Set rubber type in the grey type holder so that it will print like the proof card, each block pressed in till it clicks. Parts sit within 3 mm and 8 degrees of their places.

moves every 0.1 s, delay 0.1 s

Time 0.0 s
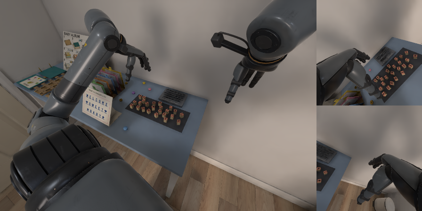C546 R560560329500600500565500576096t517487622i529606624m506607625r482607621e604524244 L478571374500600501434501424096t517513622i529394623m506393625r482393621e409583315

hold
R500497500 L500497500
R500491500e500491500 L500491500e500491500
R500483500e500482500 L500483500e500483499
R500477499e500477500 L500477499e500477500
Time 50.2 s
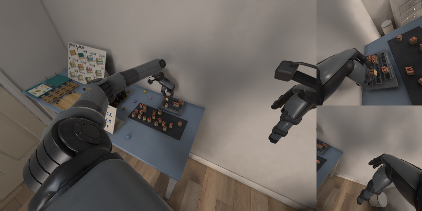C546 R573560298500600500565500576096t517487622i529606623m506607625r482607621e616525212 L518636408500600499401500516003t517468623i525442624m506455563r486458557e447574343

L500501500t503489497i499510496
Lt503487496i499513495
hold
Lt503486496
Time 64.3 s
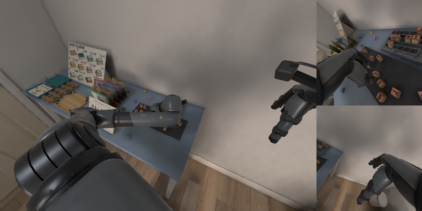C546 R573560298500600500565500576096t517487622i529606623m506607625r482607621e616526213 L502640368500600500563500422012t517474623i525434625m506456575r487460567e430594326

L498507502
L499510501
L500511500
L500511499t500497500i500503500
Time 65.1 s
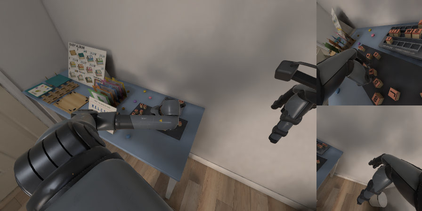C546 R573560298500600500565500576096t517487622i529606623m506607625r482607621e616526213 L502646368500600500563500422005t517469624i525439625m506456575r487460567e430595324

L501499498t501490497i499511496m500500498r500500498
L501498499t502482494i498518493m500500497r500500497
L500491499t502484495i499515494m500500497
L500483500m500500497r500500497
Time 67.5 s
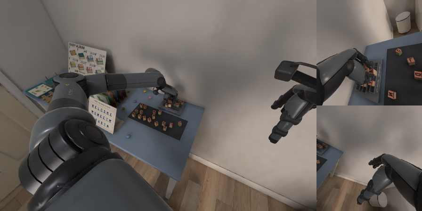C546 R573560298500600500565500576096t517487622i529606623m506607625r482607621e616526213 L521634392500600500400500498003t516467623i525441625m506455564r486457556e430566338

L507504508500520500500t502493498i499507497
L506505506
L504505504i499507498
L502504502t502490497i499510497
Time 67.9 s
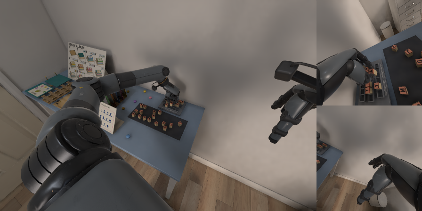C546 R573560298500600500565500576096t517487622i529606623m506607625r482607621e616526213 L524636394500600500401500516003t517467623i525441625m506455564r486457556e438571341

L500501501500500500500t503488497i499512496
hold
L500500500t502490497i499511496
Lt502491497i499510496
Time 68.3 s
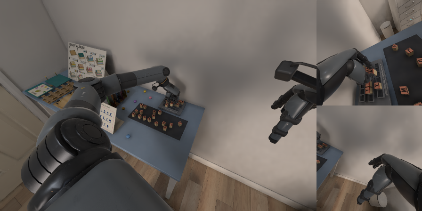C546 R573560298500600500565500576096t517487622i529606623m506607625r482607621e616526213 L524636395500600500401500516003t517467623i525441625m506455564r486457556e438571341

Lt502492498i499508497
Lt502493498
Lt503491498i499509497
L500501499t503490497
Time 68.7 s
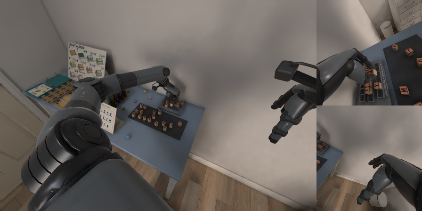C546 R573560298500600500565500576096t517487622i529606623m506607625r482607621e616526213 L524636395500600500401500516003t516468623i525441625m506455564r486457556e438571341

L501503498500499499500
L501506498
L501510499
L500512500
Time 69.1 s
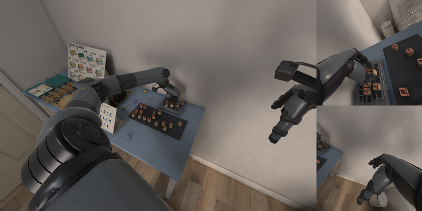C546 R573560298500600500565500576096t517487622i529606623m506607625r482607621e616526213 L524639394501600500401501515003t517467623i525441625m506455564r486457556e438573341

L500511500e502502500
L500509500e502502500
L500507500501500499500e501502500
L500505500
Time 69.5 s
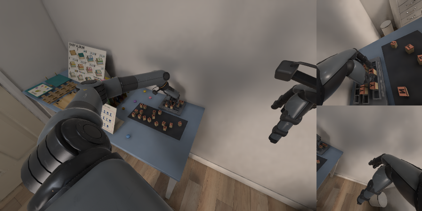C546 R573560298500600500565500576096t517487622i529606623m506607625r482607621e616526213 L524643394502600500401502515003t517467623i525441625m506455564r486457556e439574340

L499502500500500500500
hold
hold
Lt501493498i499508497
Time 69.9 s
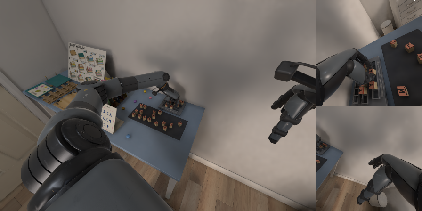C546 R573560298500600500565500576096t517487622i529606623m506607625r482607621e616526213 L524643394502600500401502515003t517467623i525441625m506455564r486457556e439574340

Lt501498499i500503499
Lt500501500i500499500
Li500498500
Lt500502500i500498500
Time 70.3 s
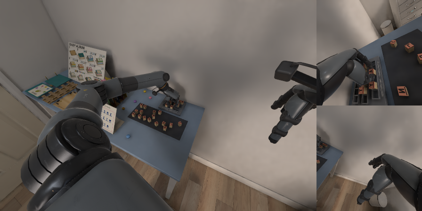C546 R573560298500600500565500576096t517487622i529606623m506607625r482607621e616526213 L524643394502600500401502515005t516469623i525439625m506455564r486457556e439574340

Lt500502500i500498500
Lt500504500i500497500
Lt500502500i500496500m500501503r500501502
Lt500502500m500501507r500502506
Lm500500506r500501505
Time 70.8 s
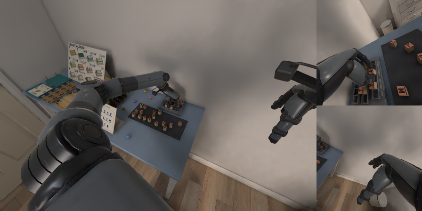C546 R573560298500600500565500576096t517487622i529606623m506607625r482607621e616526213 L524644394502600500401502515010t516472623i525435625m506456565r487458557e439574340

Lm500500504r500501504
Lm500500501
hold
L500499500
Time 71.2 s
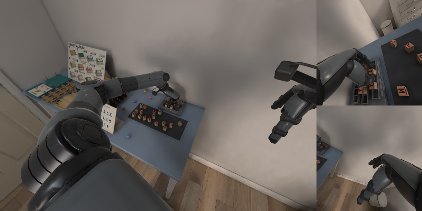C546 R573560298500600500565500576096t517487622i529606623m506607625r482607621e616526213 L524644394502600500401502515011t516472623i525434625m506456570r487459562e439574340

L500498500
L500495500
L500491500m500500502r500500502
L500484499m500500503r500500503
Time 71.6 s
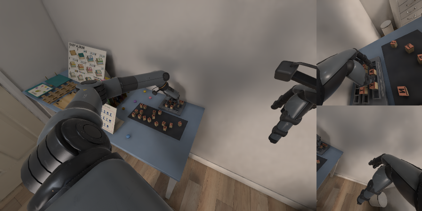C546 R573560298500600500565500576096t517487622i529606623m506607625r482607621e616526213 L524642394502600500401501515011t516472623i525434625m506456571r487460563e439573340

L498480500500498500500m500500503r500500503
L490486501500490500500m500500502r500500502
L479496502500481500500m500500502
L469500503500472500500r500500501
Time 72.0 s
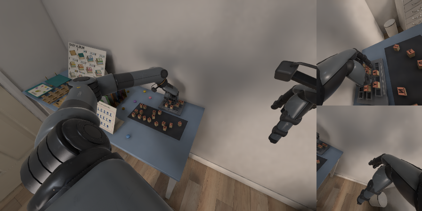C546 R573560298500600500565500576096t517487622i529606623m506607625r482607621e616526213 L519636395501600501400501500011t516472623i525434625m506456574r487460566e431568339

L462500503500465501500
L460500502500462501500
Re500500500 L461500501500462500500e471476481
Re500500500 L462500501499463499500e473491478
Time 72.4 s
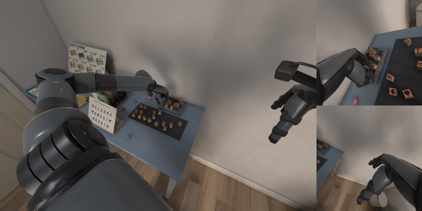C546 R573560298500600500565500576096t517487622i529606623m506607625r482607621e616526213 L503636396500600501414500449011t516472623i525434625m506456575r487460567e417556331

L461500502499462499500e477496479
L459501503500461500500
L461501503500462501500
L467503503500468501500
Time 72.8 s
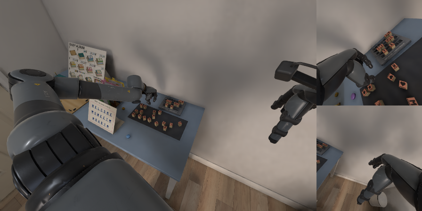C546 R573560298500600500565500576096t517487622i529606623m506607625r482607621e616526213 L486636397500600500455500411011t516472623i525434625m506456575r487460567e409554324

L473505503500475500500
L481507502500485500500
L488507501
L494505501
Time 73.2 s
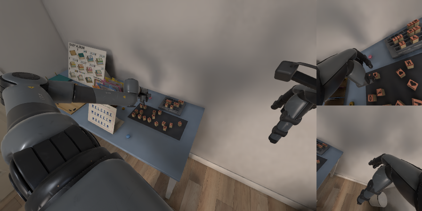C546 R573560298500600500565500576096t517487622i529606623m506607625r482607621e616526213 L478639397501600500477500403011t516472623i525434625m506456575r487460567e406555321

hold
L500501500
hold
hold
hold
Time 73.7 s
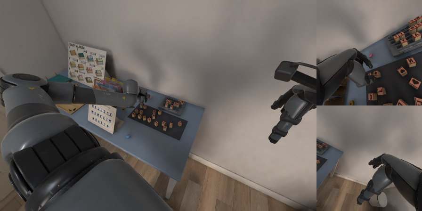C546 R573560298500600500565500576096t517487622i529606623m506607625r482607621e616526213 L477640398500600500477500403011t516472623i525434625m506456575r487460567e406555321

L502506500
L503512499500501500500
L501514499
L500512500t501499501i500502500
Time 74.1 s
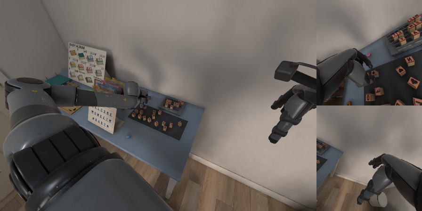C546 R573560298500600500565500576096t517487622i529606623m506607625r482607621e616526213 L478643397500600500477500403011t516472623i525434625m506456575r487460567e407560321

L500509500t501496501i500505500
L500505500
Lt500495500i500505500
Lt500492498i499507498m500500499r500500499
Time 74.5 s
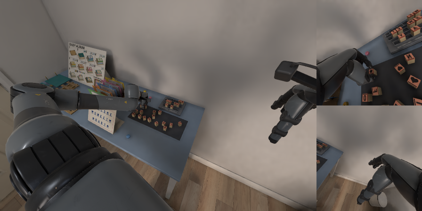C546 R573560298500600500565500576096t517487622i529606623m506607625r482607621e616526213 L478646398500600500477500403005t517469624i525439625m506456575r487460567e407563321

Lt501485495i499514495m500500497r500500497
L500498500t502483494i499516493
L500491500t503487496i499513495m500500497r500500497
L500483500m500500497r500500497
